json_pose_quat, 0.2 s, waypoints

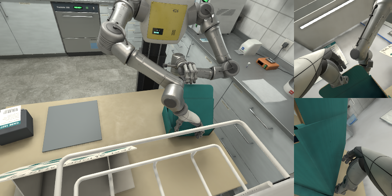R 734 36 72, 20 0 -98, 14 99 3, 82, tips 11 2 134, 25 100 135, 7 99 135, -11 100 131. L 559 42 231, 92 -1 -38, -38 0 -92, 23, tips 15 -32 134, 24 -71 135, 7 -71 135, -11 -70 131. Base. Camera 1089 -269 686, -68 16 -72, 11 99 12
{"right": {"position": [0.734, 0.036, 0.072], "rotation": [0.102, 0.072, 0.992, 0.008], "gripper": 0.082, "thumb": [0.011, 0.002, 0.134], "index": [0.025, 0.100, 0.135], "middle": [0.007, 0.099, 0.135], "ring": [-0.011, 0.100, 0.131]}, "left": {"position": [0.559, 0.042, 0.231], "rotation": [0.391, -0.584, 0.591, -0.396], "gripper": 0.023, "thumb": [0.015, -0.032, 0.134], "index": [0.024, -0.071, 0.135], "middle": [0.007, -0.071, 0.135], "ring": [-0.011, -0.070, 0.131]}, "base": [0.000, 0.000, 0.000]}

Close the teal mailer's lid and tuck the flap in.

{"right": {"position": [0.730, 0.037, 0.072], "thumb": [0.010, 0.002, 0.134], "middle": [0.007, 0.100, 0.135]}, "left": {"position": [0.570, 0.041, 0.225], "rotation": [0.392, -0.586, 0.589, -0.395], "gripper": 0.016, "thumb": [0.016, -0.041, 0.131], "index": [0.024, -0.067, 0.134], "middle": [0.007, -0.069, 0.134]}}
